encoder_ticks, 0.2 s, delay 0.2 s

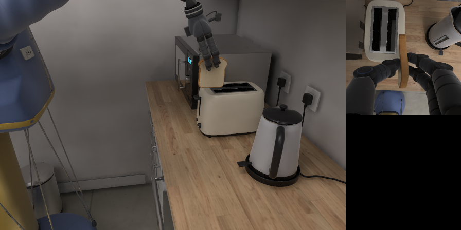R joints 120 37 -104 109 -80 3 -108, 810 -167 325, 36 -1 -93, -1 -100 1, 5, tips 0 -14 177, 15 14 178, -15 13 178. Torso joints 747. Camera 521 -1092 594, 14 88 -45, 99 -16 0
3412,2466,864,3289,1138,2087,820,5,0,-14,177,15,14,178,-15,13,178,747

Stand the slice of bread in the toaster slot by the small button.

3464,2338,730,3165,1264,2147,816,4,0,-13,176,15,14,178,-15,13,178,746
